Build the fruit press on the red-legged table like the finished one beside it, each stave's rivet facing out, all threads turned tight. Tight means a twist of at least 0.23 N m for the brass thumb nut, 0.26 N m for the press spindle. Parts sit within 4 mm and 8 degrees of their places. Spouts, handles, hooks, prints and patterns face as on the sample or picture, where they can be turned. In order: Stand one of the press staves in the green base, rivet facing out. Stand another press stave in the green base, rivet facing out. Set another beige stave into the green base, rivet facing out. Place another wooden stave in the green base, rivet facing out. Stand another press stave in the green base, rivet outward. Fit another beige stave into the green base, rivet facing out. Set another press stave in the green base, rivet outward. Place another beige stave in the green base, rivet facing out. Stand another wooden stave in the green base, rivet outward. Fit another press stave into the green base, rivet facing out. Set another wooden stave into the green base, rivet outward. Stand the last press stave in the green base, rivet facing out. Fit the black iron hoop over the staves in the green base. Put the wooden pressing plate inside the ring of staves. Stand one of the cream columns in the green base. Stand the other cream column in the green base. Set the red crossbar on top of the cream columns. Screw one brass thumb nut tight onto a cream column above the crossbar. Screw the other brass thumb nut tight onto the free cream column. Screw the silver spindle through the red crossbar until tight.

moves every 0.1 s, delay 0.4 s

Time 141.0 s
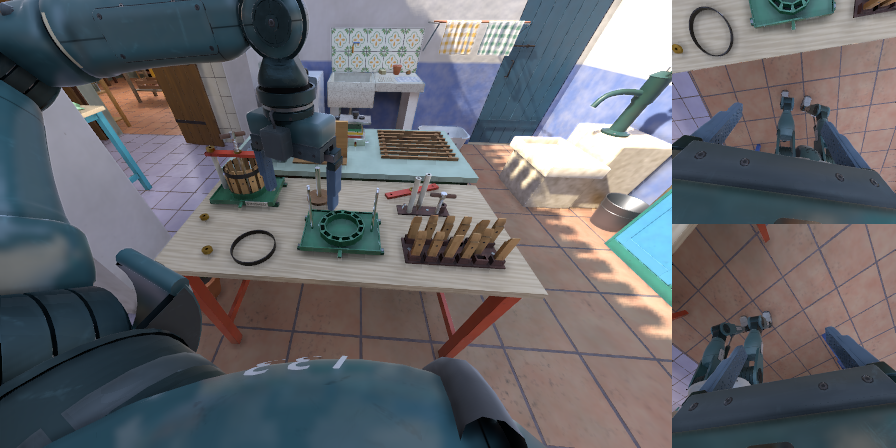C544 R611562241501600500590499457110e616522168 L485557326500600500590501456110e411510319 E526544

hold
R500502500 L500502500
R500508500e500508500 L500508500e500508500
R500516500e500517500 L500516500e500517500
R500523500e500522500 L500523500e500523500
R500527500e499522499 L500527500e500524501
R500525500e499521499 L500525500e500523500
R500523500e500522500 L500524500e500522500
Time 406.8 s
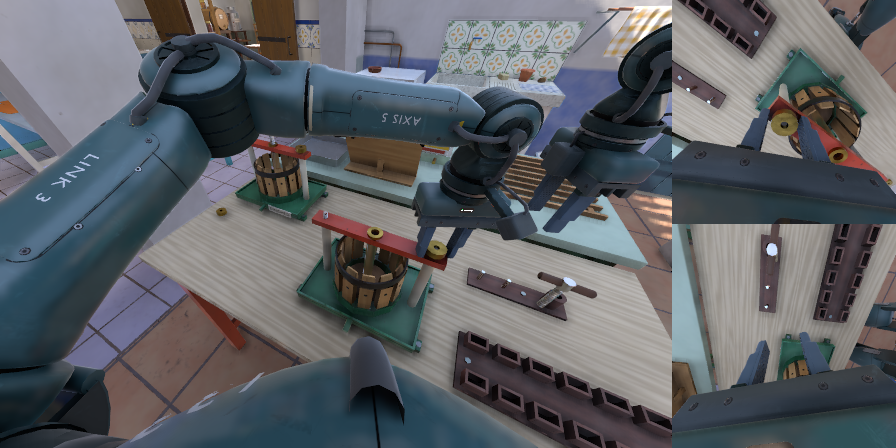C543 R587564320500600500488500401044e624516257 L544577313500600500400500493040e468517312 E507543

L500500501501468500500
L500500500
hold
hold
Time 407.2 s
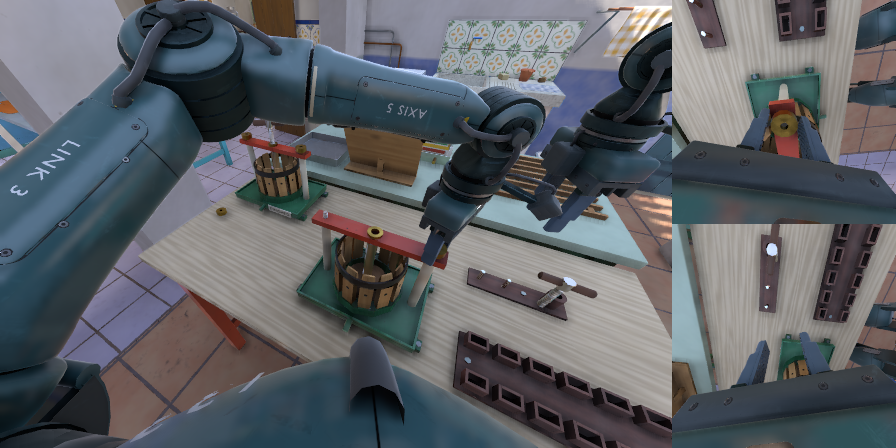C543 R587563320500600500488500401044e624516257 L544577313500600500427500432040e469512309 E507543

L500500500499500500460
hold
L500500500500500500500
hold
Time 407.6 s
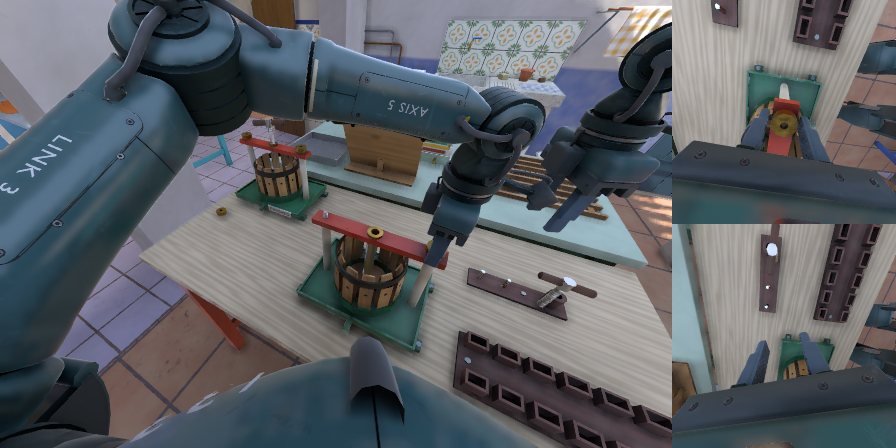C543 R587563320500600500488500401044e624516257 L544577313500600501449500414040e469510308 E507543

L500500501500502500500
L500500501500512500500
L500500501500523500500
L500500501500529500500
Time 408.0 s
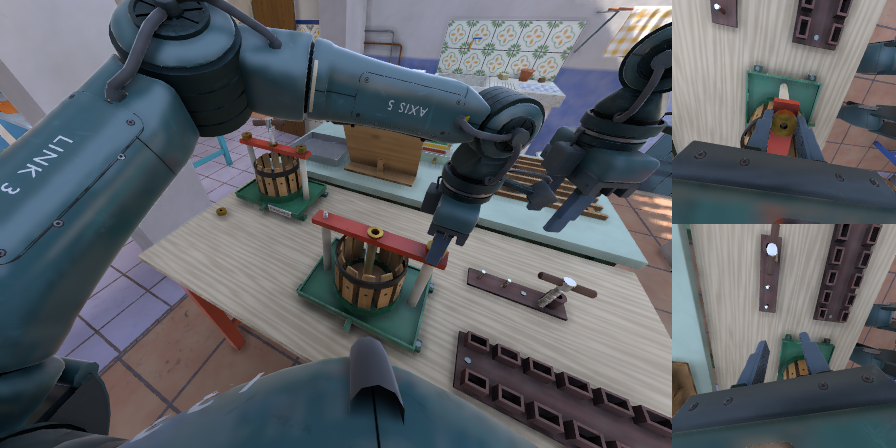C543 R587563320500600500488500401044e624516257 L544577313500600500449500414031e469510308 E507543

L500500501499530500500
L500500501499530500500
L500500501499531500500
L500500501499531500500
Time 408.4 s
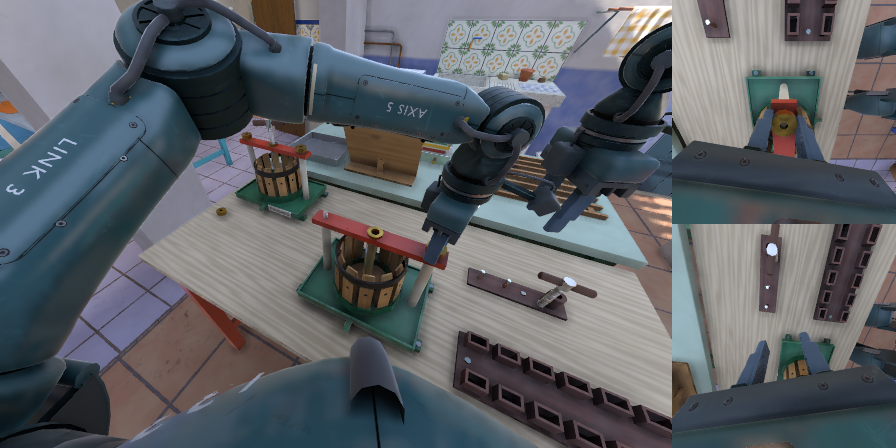C543 R587563320500600500488500401044e624516257 L543577313500600500431500427030e469511309 E507543

L500500501500530501500
L500500501500530501500
L500500501499531501500
L500500501499531501500
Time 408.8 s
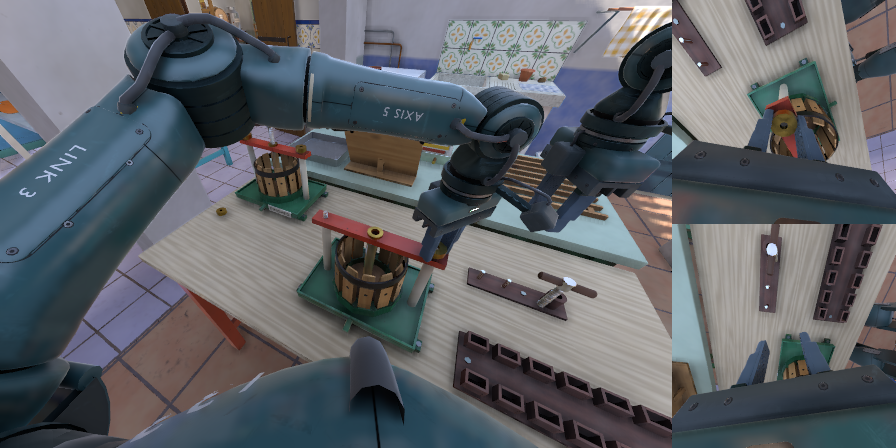C543 R587563320500600500488500401044e624516257 L543577313501600500407501464030e469514310 E507543

L500500501500529501500
L500500501500522501500
L500500501500515501500
L501500501500512501500
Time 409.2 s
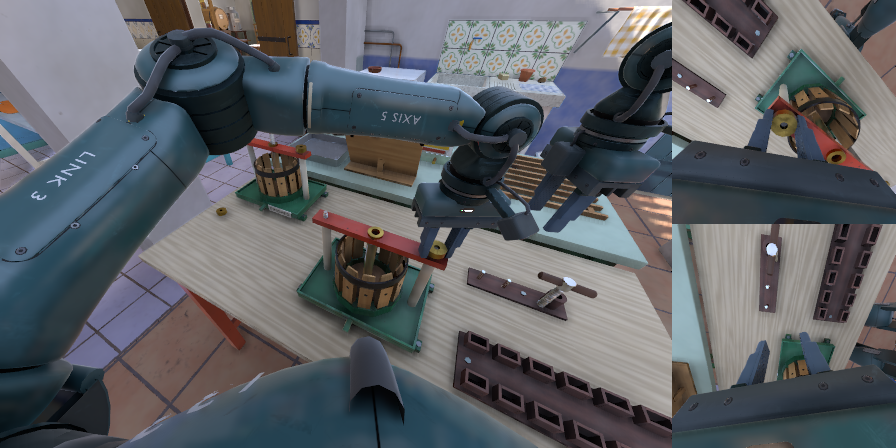C543 R587563320500600500488500401044e624516257 L544577313501600500400501507030e468516311 E507543

L501500501500511501500
L501500501500510501500
L501500501499512501500
L500500501499519501500
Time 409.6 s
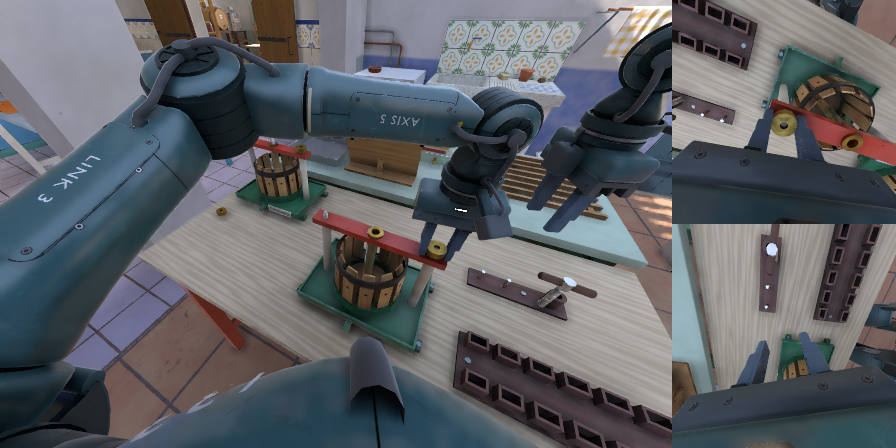C543 R587563320500600500488500401044e624516257 L543577313501600500406500533030e468518312 E507543

L501500501500525501500
L501500501500521501500
L501500501500515501500
L501500501500512501500
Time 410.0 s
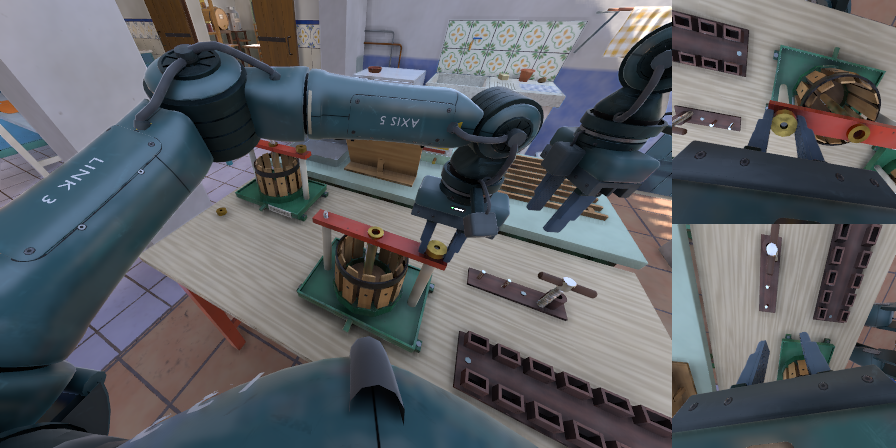C543 R587563320501600500488500401044e624516257 L544577313501600500412500547030e468519312 E507543

L501500501500511501500
L500500500500496500500
hold
hold
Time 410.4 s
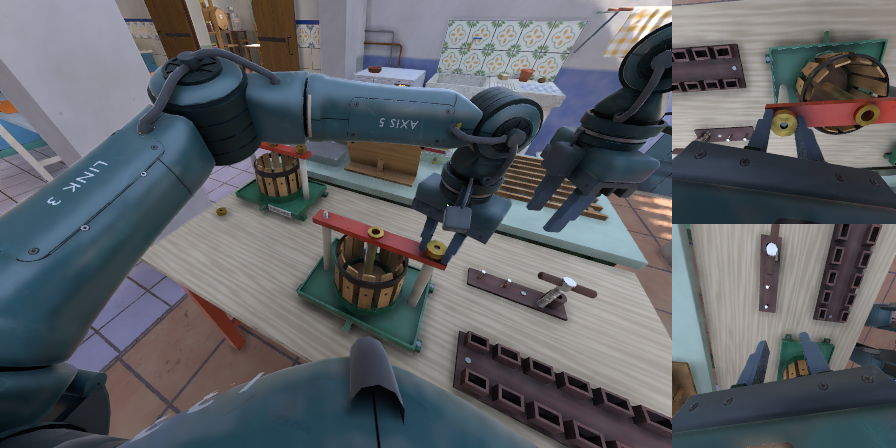C543 R587563320501600500488500401044e624516257 L544577313501600500430500571030e468520313 E507543

hold
hold
L500500500500505500500
L500500500500509500500
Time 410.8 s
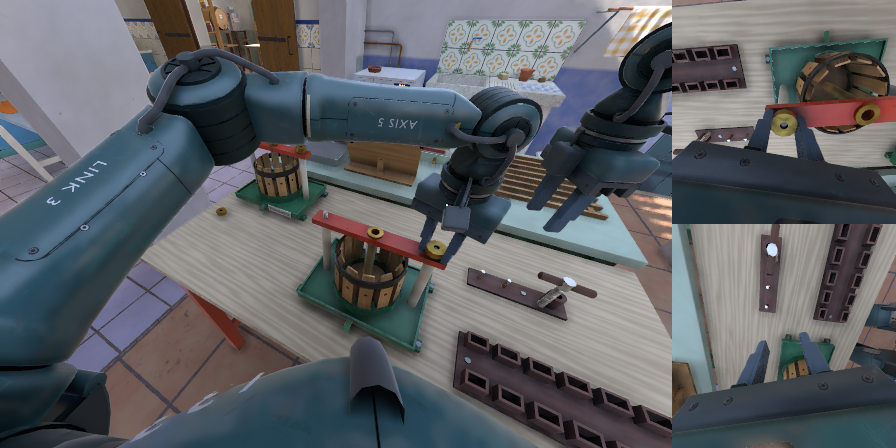C543 R587563320500600500488500401044e624516257 L543577313501600500429500570030e468520313 E507543

L500500500500507500500
hold
hold
hold
hold
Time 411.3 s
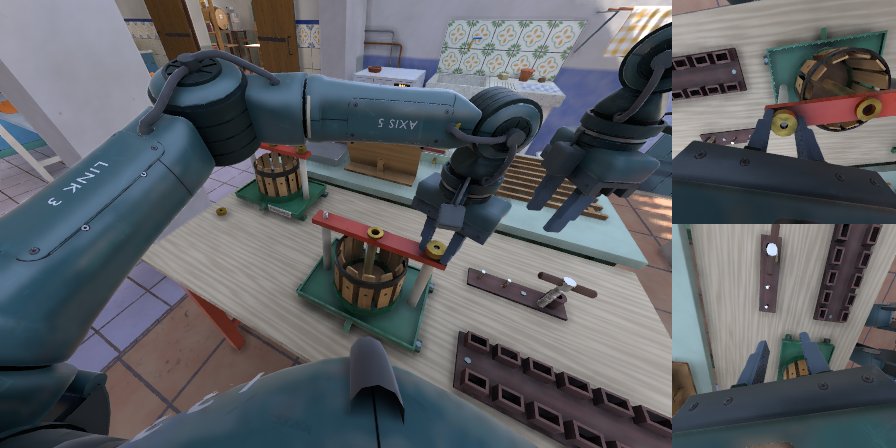C543 R587563320500600500488500401044e624516257 L543577313501600500434500575030e468520313 E507543

L500500500500510500500
L500500500500518500500
L500500500500514500500
hold
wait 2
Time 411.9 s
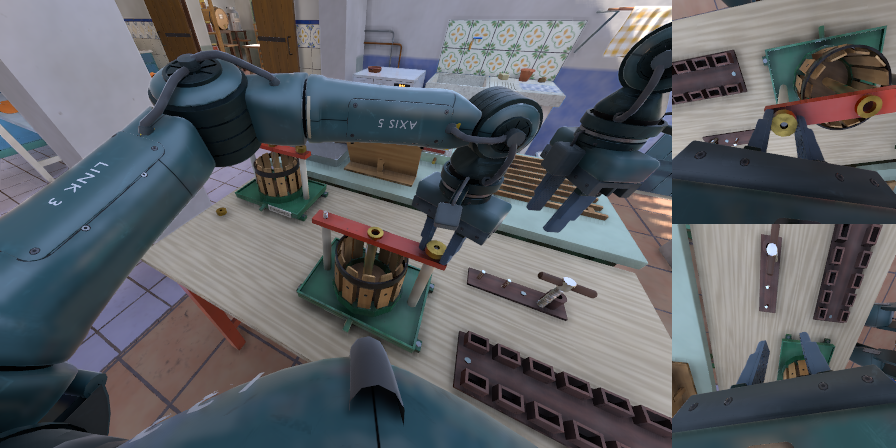C543 R587563320500600500488500401044e624516257 L543577313501600500439500579030e468520313 E507543

hold
L500500500500509500500
L500500501499518500500
L500500501499514500500
L500500501500505500500
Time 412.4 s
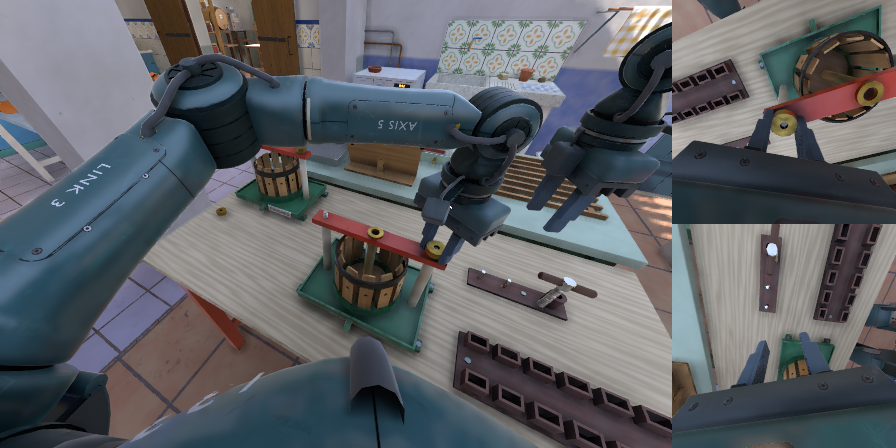C543 R587563320500600500488500401044e624516257 L543577313501600500449500586030e468521313 E507543

hold
hold
hold
L500500501499512500500
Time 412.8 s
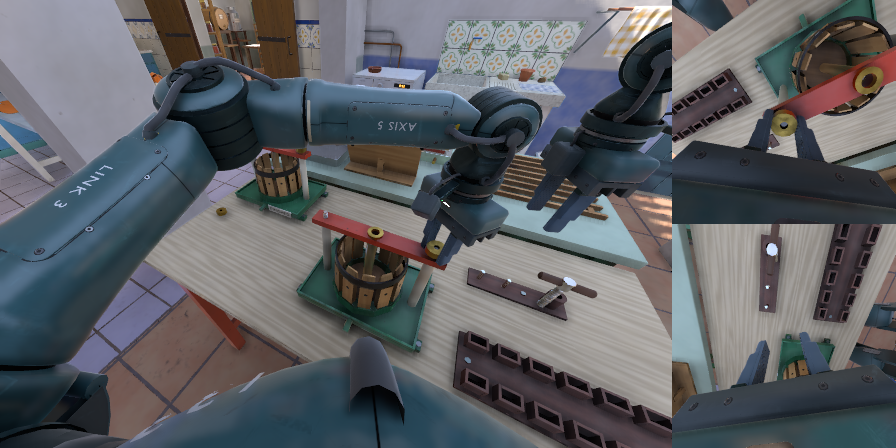C543 R587563320500600500488500401044e624516257 L543577313501600500464500593030e468522313 E507543

L500500501499525500500
L500500501499530500500
L500500501499530500500
L500500501499531500500
L500500501499530500500
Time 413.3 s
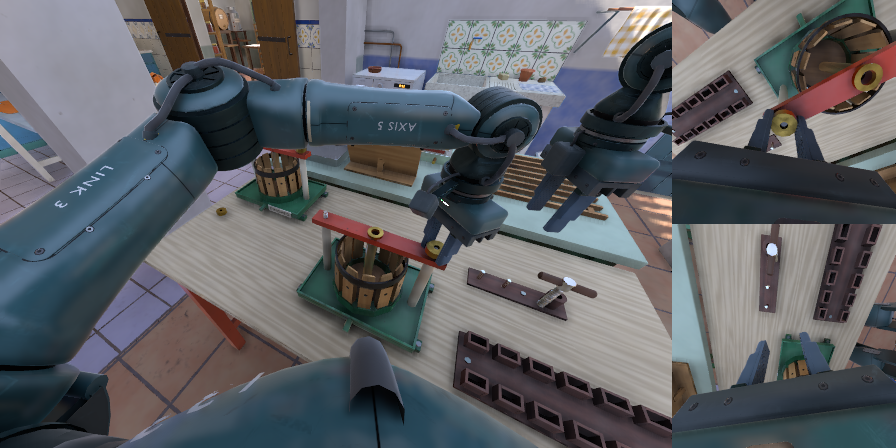C543 R587563320500600500488500401044e624516257 L543577313501600500471500596030e468522313 E507543

L500500501499523501500
L500500501499515501500
L500500501499511501500
L500500501499511501500
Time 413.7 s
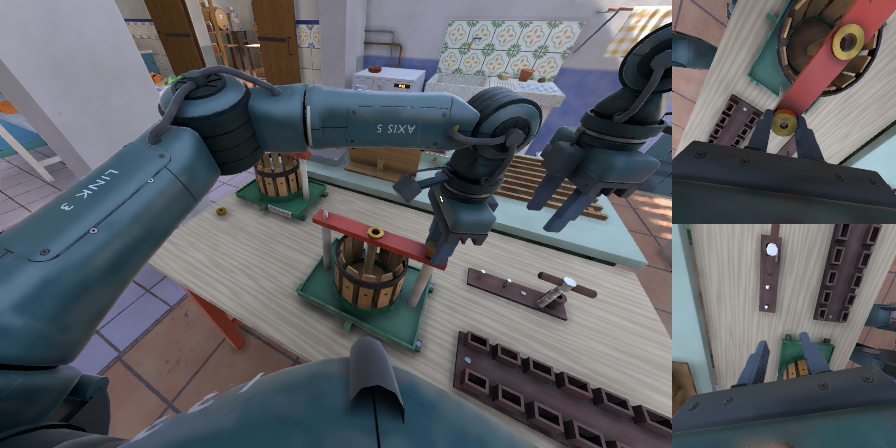C543 R587563320500600500488500401044e624516257 L543577313501600500508500600030e468524314 E507543

L500500500500498500500
hold
hold
hold
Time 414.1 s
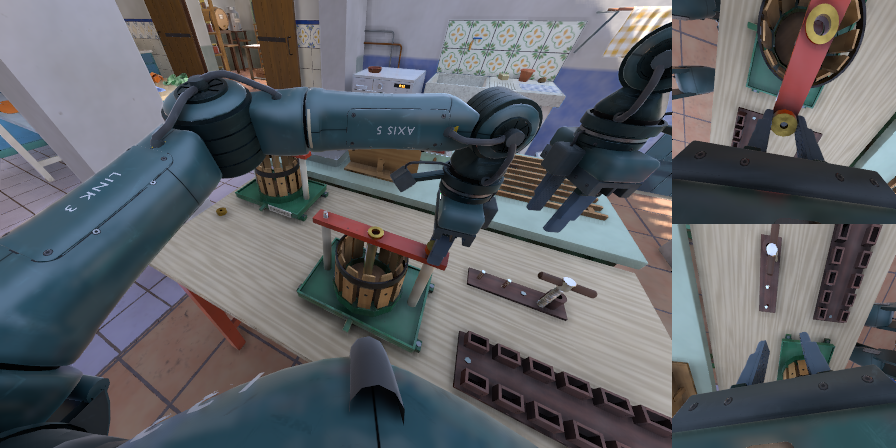C543 R587563320500600500488500401044e624516257 L543577313501600500538499593030e468525314 E507543

hold
L500500500500504500500
L500500500500508500500
L500500500500507500500
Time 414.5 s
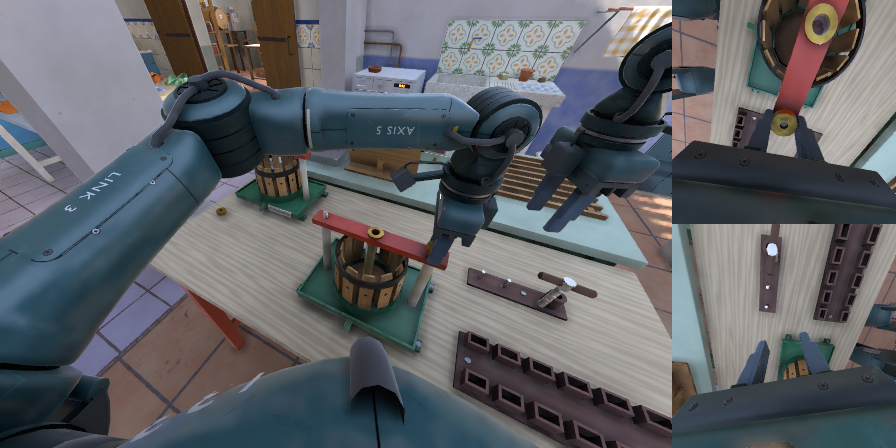C543 R587563320500600500488500401044e624516257 L543577313501600500536500593030e468525314 E507543

hold
hold
hold
hold
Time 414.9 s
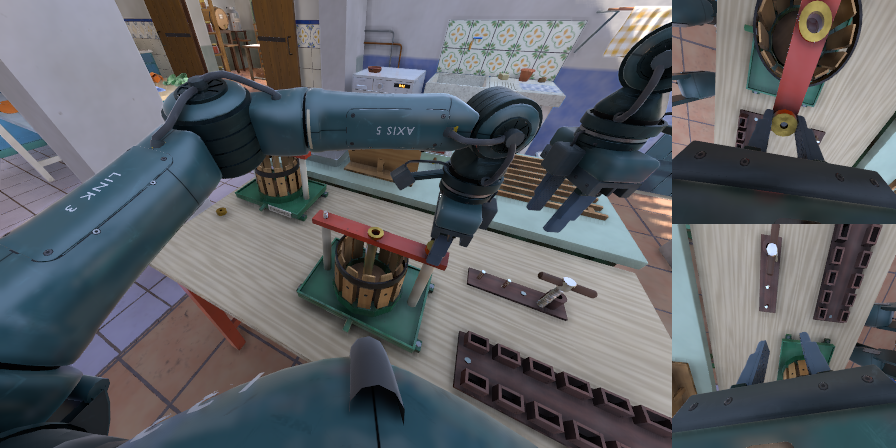C543 R587563320500600500488500401044e624516257 L543577313501600500543499591030e468525314 E507543

L500500500500510500500
L500500501500518500500
L500500500500514500500
hold
hold
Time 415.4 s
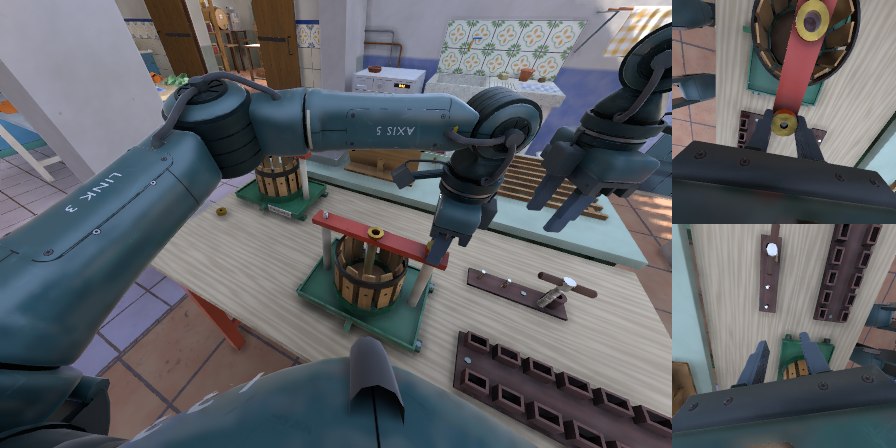C543 R587563320500600500488500401044e624516257 L543577313501600500544499590030e468525314 E507543

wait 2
L500500501499510500500
L500500501499518500500
L500500501499514500500
L500500500499506500500
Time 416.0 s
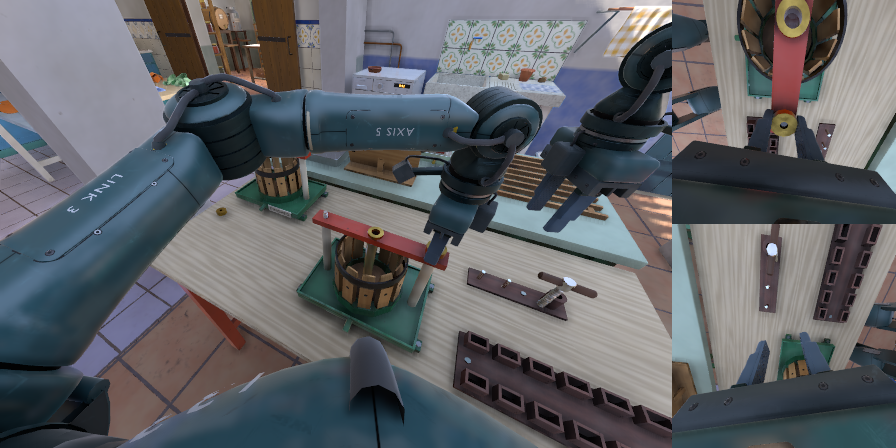C543 R587563320500600500488500401044e624516257 L543577313501600500558499581030e468525314 E507543

hold
hold
hold
L500500501499512500500
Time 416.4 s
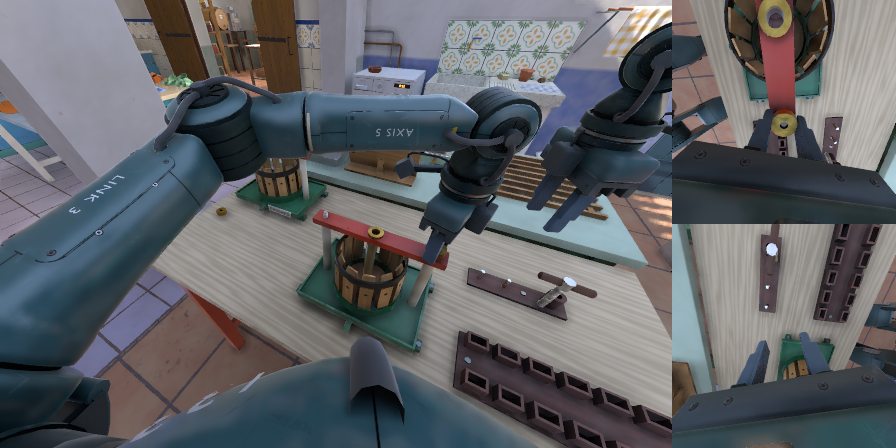C543 R587563320500600500488500401044e624516257 L543577313501600500571499570030e468526314 E507543

L500500501499524500500
L500500501499529500500
L500500501499530500500
L500500501499530501500
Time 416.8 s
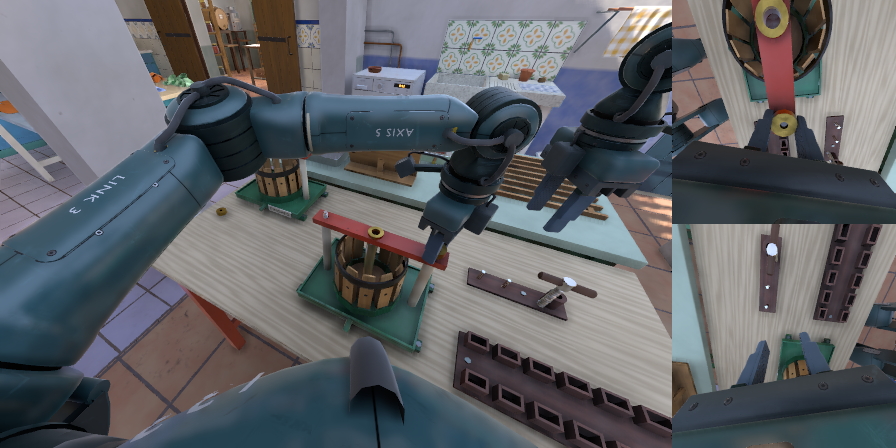C543 R587563320500600500488500401044e624516257 L543577313501600500572499569030e468526314 E507543

L500500501499530501500
L500500501499530501500
L500501501499529500500
L500500500500490500500
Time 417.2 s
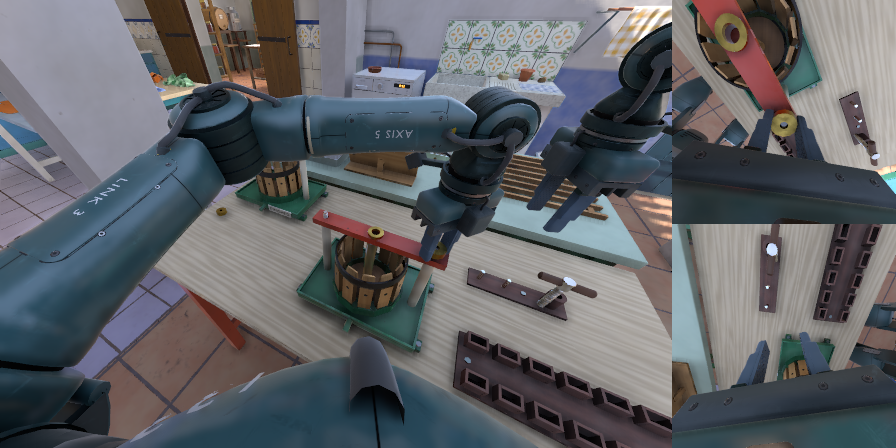C543 R587563320500600500488500401044e624516257 L543577313501600500595499532030e468527315 E507543

hold
hold
hold
hold
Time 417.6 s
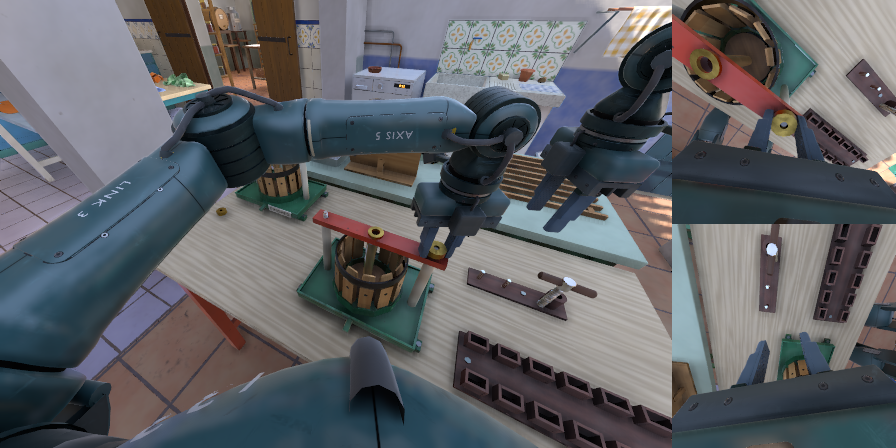C543 R587563320500600500488500401044e624516257 L543577313501600500600499498030e468528315 E507543

L500500500500503500500
L500500500500507500500
L500500500500507500500
L500500500500505500500
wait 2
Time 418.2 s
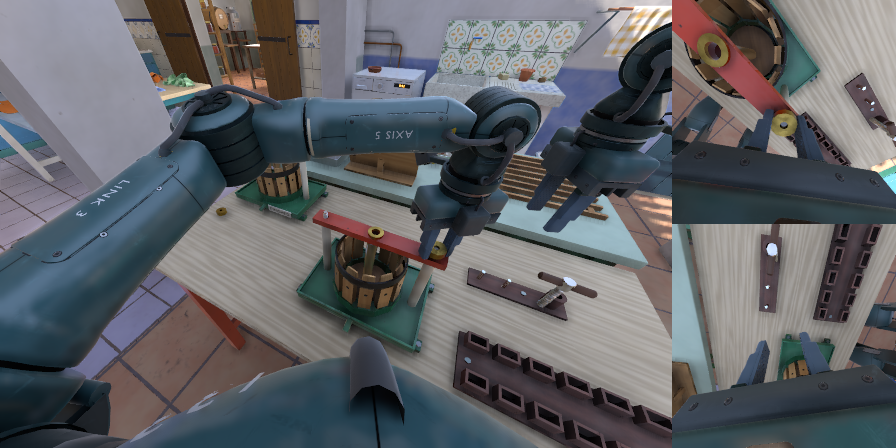C543 R587563320500600500488500401044e624516257 L543577313501600500599499514030e468528315 E507543

hold
L500500500500503500520
hold
hold
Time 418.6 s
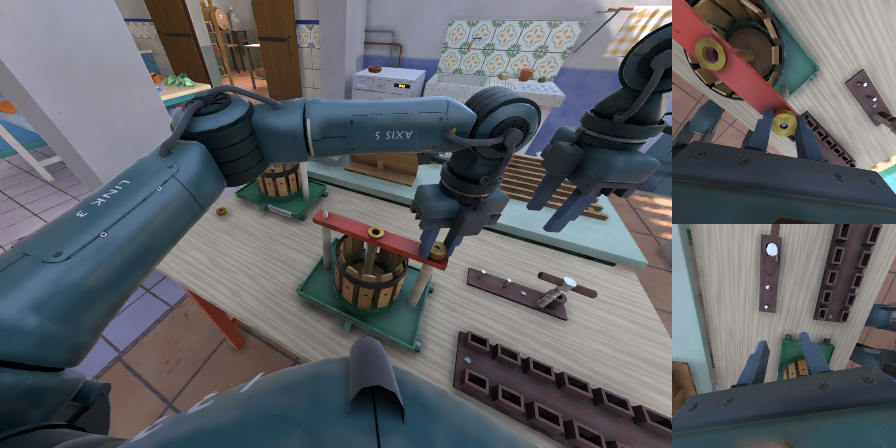C543 R587563320500600500488500401044e624516257 L543577313501600500600499510030e468528315 E507543

hold
L500494500500500500500
L500483500
L494478502500499500500
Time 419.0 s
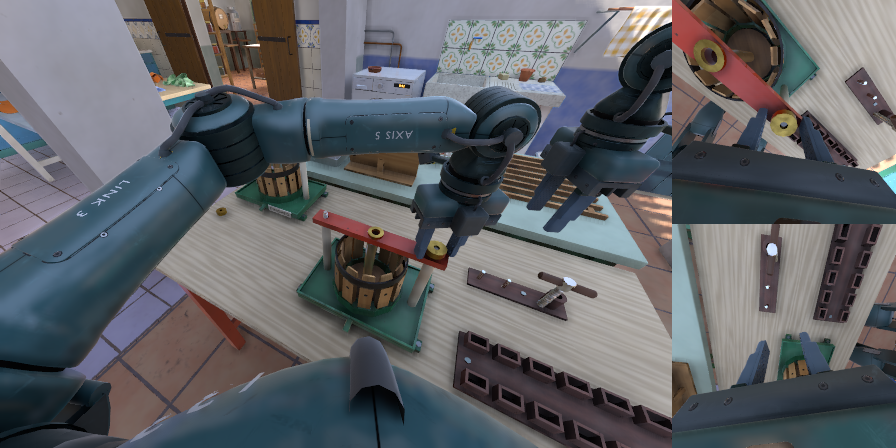C543 R587563320500600500488500401044e624516257 L543577313501600500600499508050e468528315 E507543

L483480504500497500500
L468488507500494500500
L455496509500492500500
L448501511500491500500
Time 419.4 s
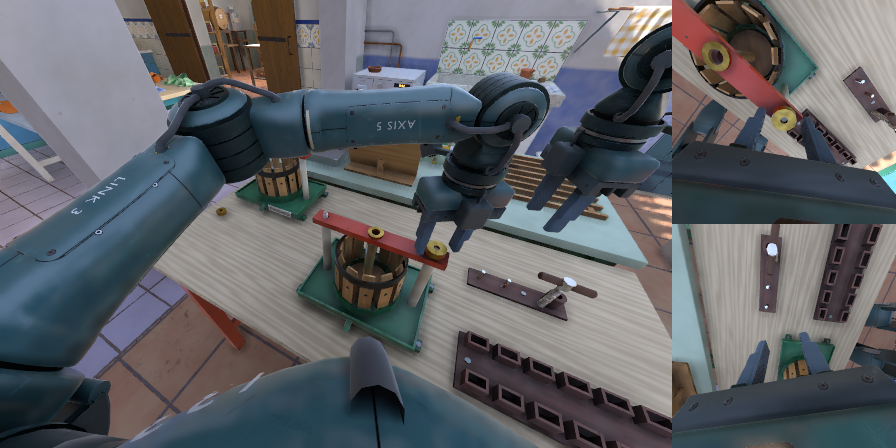C543 R587563320500600500488500401044e624516257 L543572313501600500600499507050e468527314 E507543

L447504511500491501500
L447506511500490501500
L447507511500489501500
L446506511500488500500
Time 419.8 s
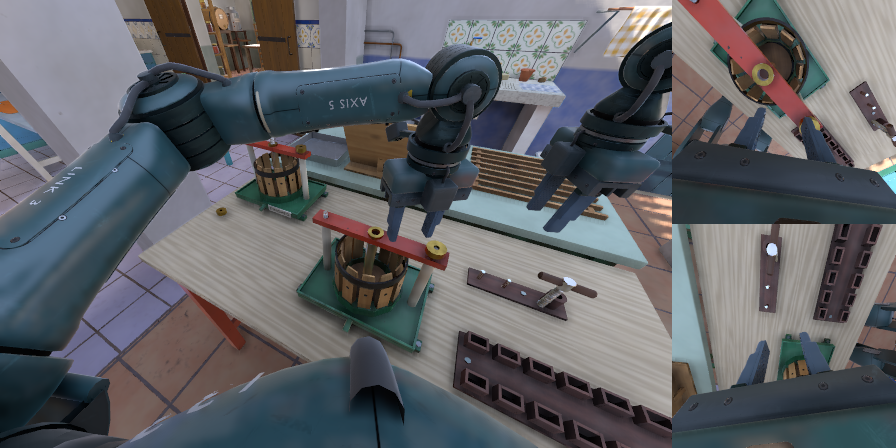C543 R587563320500600500488500401044e624516257 L531568316501600500599499515050e456524317 E507543

L446506511499488500500
L447506510499488501503
L447506510500487501500e455503483
L447506511500487501500e454502479
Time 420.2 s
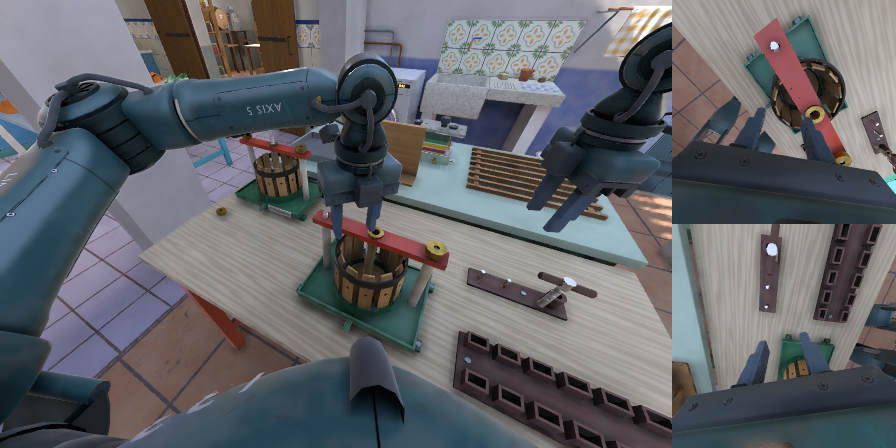C543 R587563320500600500488500401044e624516257 L506571321501600501595499531050e433526318 E507543

L447505511500487501500
L447505511500487501500
L447506512500486501500
L448506514500486500500
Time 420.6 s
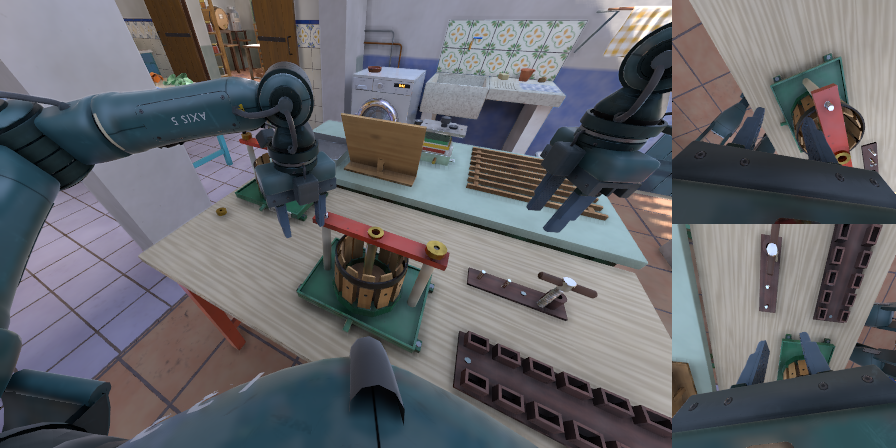C543 R587563320500600500488500401044e624516257 L483573326501600500587499549053e412529312 E507543

L448506516500486500500
L449506517500486501500
L450506519500487501500
L450506520499487501500
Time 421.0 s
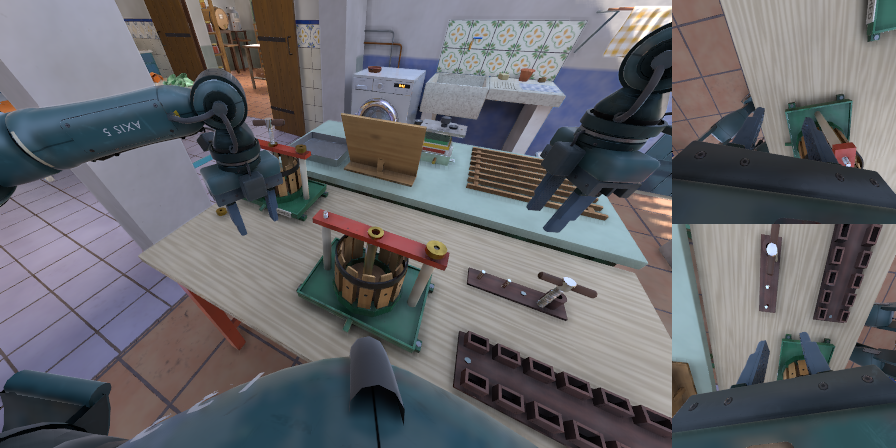C543 R587563320500600500488500401044e624516257 L463575330501600500578499563053e394532302 E507543

L450506520500486501500
L450506520500487501500e490500486
L450506521500487500500
L450505521500488500500
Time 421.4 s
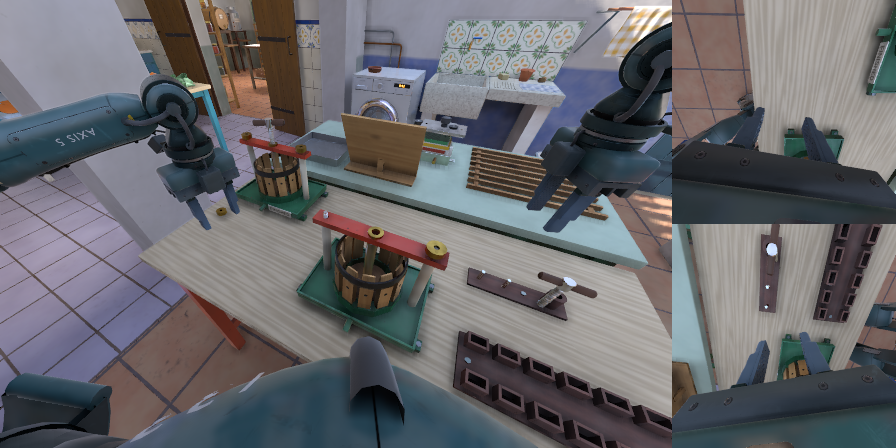C543 R587563320500600500488500401044e624516257 L442578338501600500563499577053e383535291 E507543

L451506521500488501500
L451506521501488501500
L450506521501489501500
L451506520500490501500
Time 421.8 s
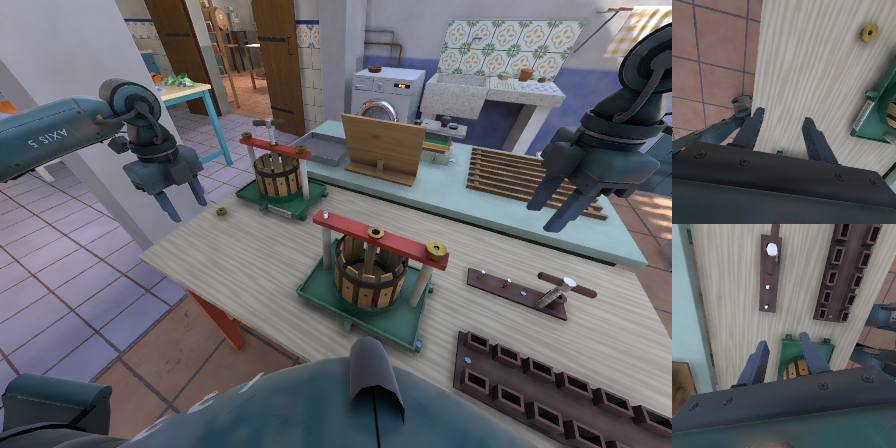C543 R587563320500600500488500401044e624516257 L420580347501600500547500588053e379536285 E507543

L453506520500491500500
L457508519500492500500
L462509517500493501500
L470510513501495501500
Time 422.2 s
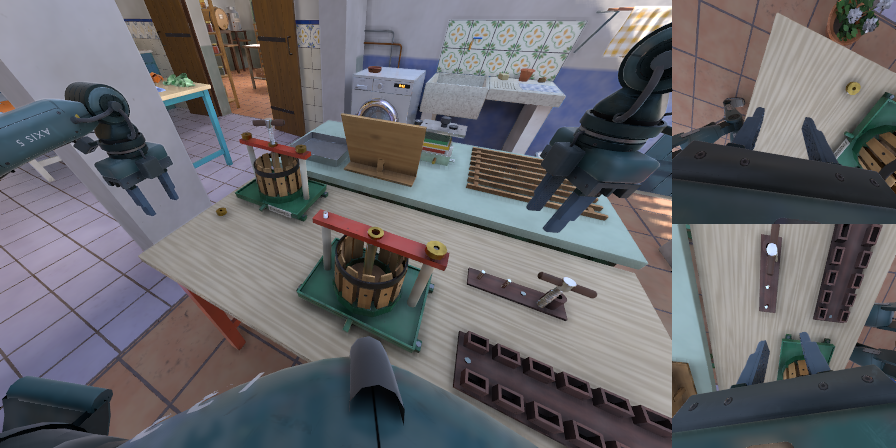C543 R587563320500600500488500401044e624516257 L399583356500600500531500595053e378538284 E507543

L480511509501496501500
L489510506
L496507503500499500500
L499505501
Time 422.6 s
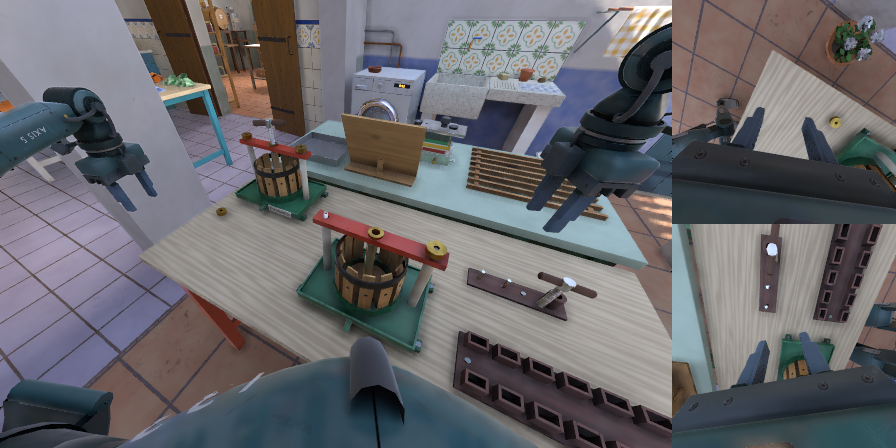C543 R587563320500600500488500401044e624516257 L378587365500600499518501598053e382538289 E507543

hold
L500501500
hold
hold
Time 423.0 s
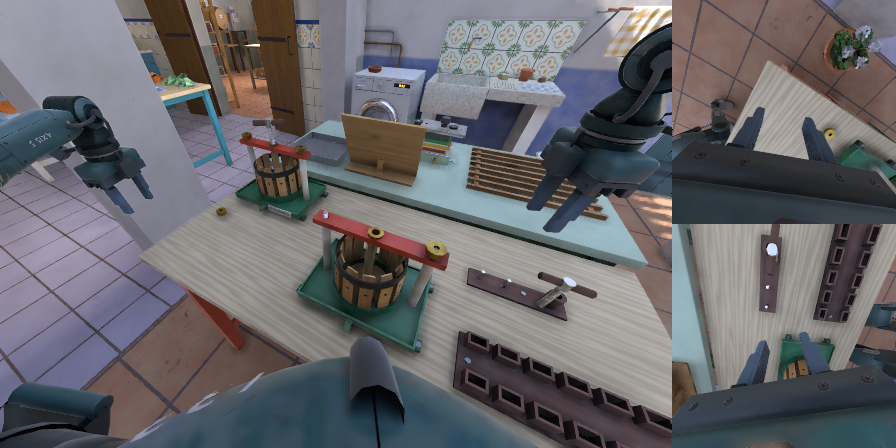C543 R587563320500600500488500401044e624516257 L374590367500600500515500599053e384540292 E507543

B501502495
B503507482
B506514464
L500501501 B508519448
B510522440
B510522440
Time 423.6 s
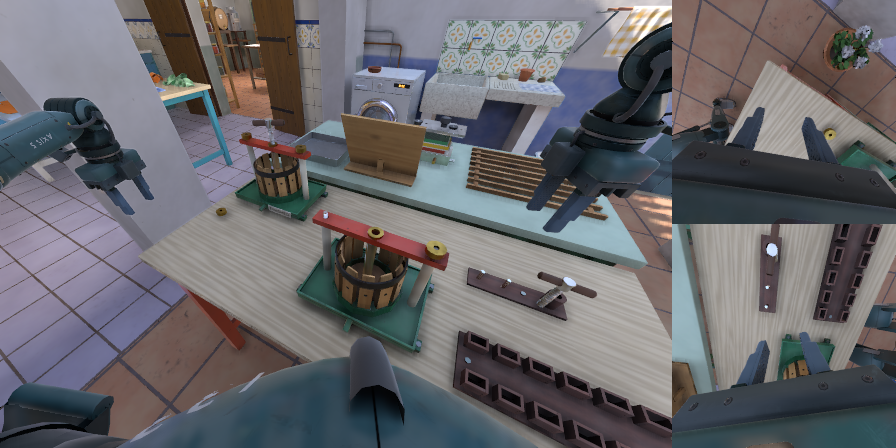C543 R587563320500600500488500401044e624516256 L374591367500600500515500599053e384540293 E507543

B509520448
B506514463
B503507482
hold
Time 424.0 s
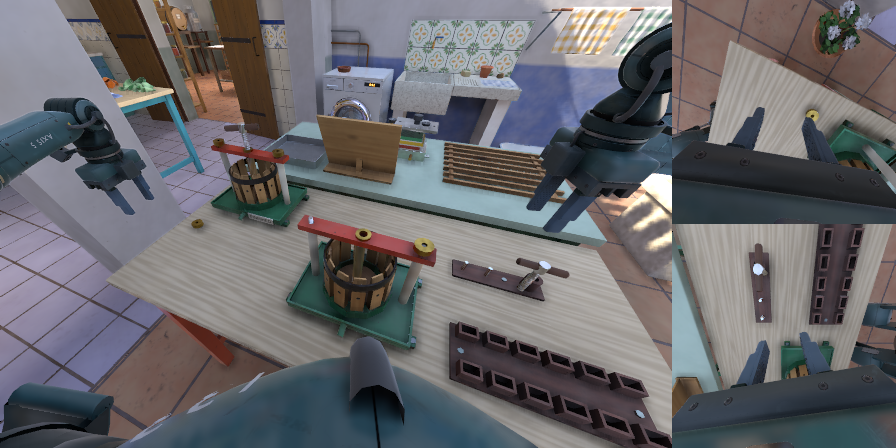C543 R587563320500600500488500401044e624516254 L374591367500600500515500599053e385540296 E507543

hold
hold
hold
hold
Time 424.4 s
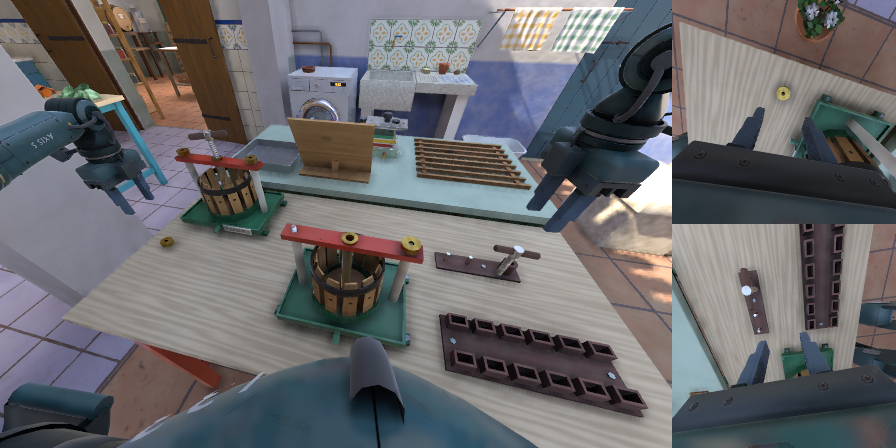C543 R587563320500600500488500401044e625516256 L374591367500600500515500599053e384540292 E507543

L500511498
L500524497
L500536496500499500500
L500541495500498500500
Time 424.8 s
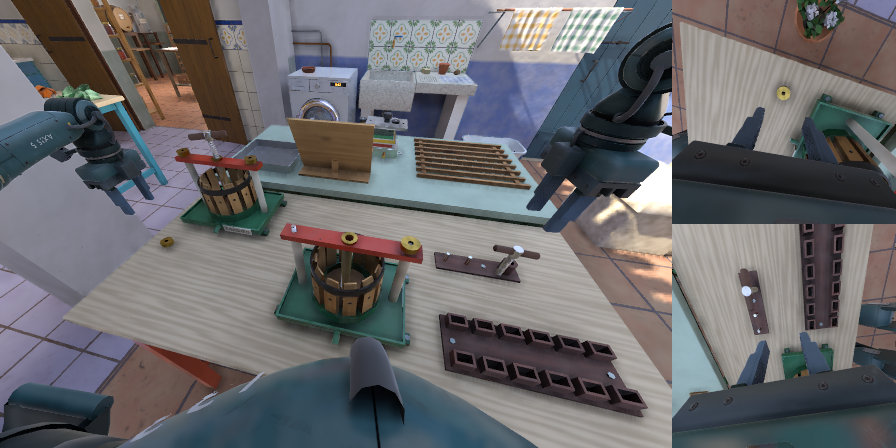C543 R587563320500600500488500401044e624516257 L374591367500600500515500599053e384540292 E507543

L500539495
L500533496
L500524498
L500517499
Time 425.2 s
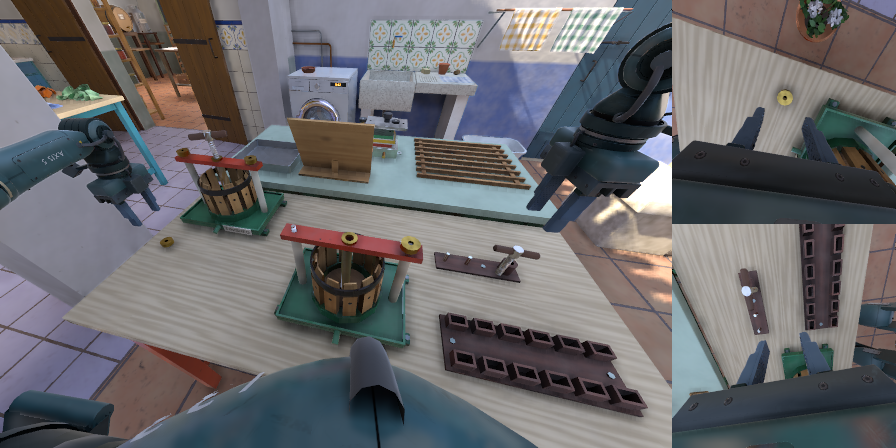C543 R587563320500600500488500401044e624516257 L374600366500600500514500599053e383543291 E507543

L500510499
L500506500
L500503500
hold
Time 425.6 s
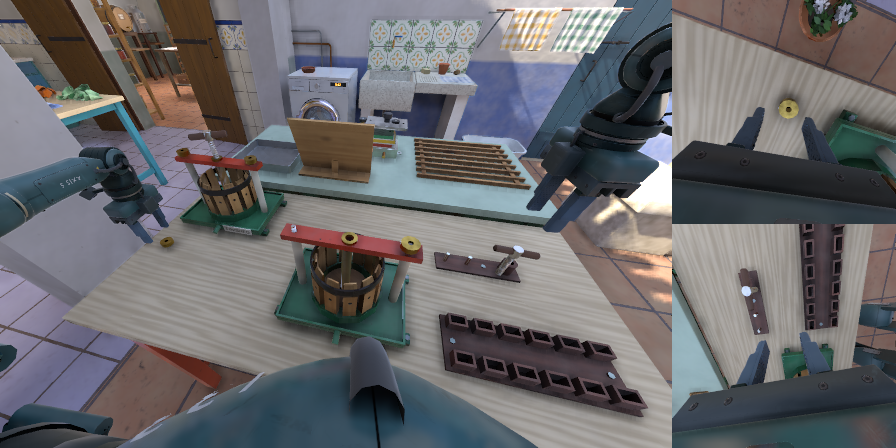C543 R587563320500600500488500401044e624516257 L374615364500600500513500599053e383548290 E507543

hold
hold
L500508503
L501517506
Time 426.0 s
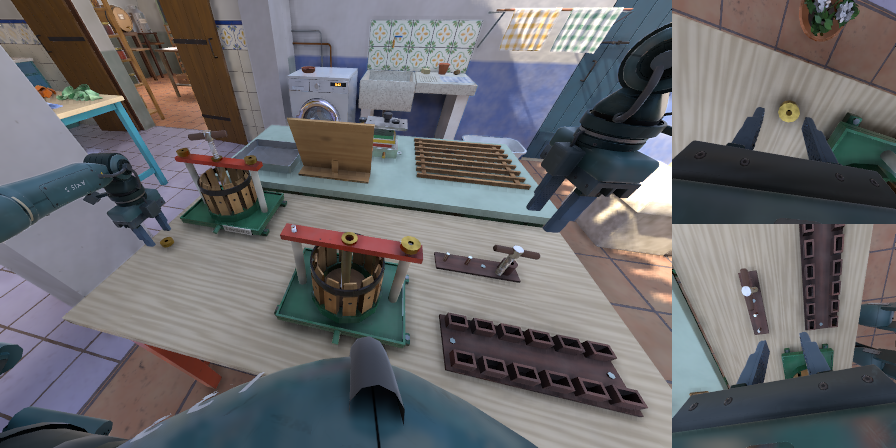C543 R587563320500600500488500401044e624516257 L374617364500600500513500599053e383549291 E507543

L501522506
L500521504
L500515501
L500508500500500500460
L500503500500499500460
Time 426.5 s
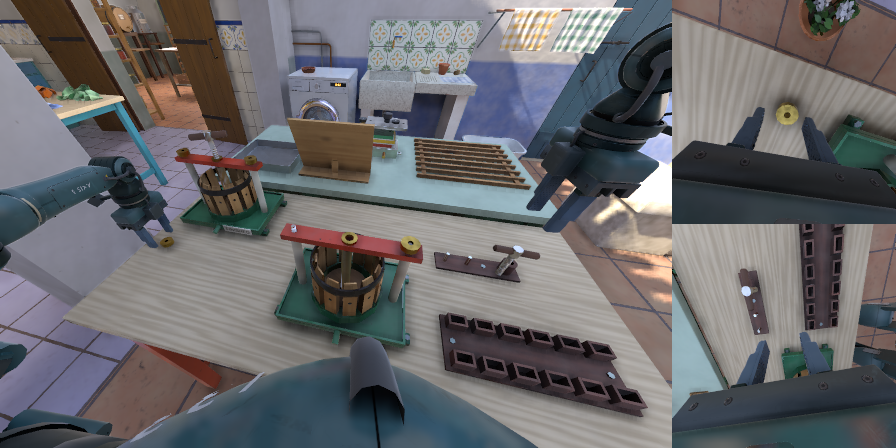C543 R587563320500600500488500401044e624516257 L374621365500600500513500599053e385551293 E507543

L500502500500500500460
L500502500500500501462
hold
hold
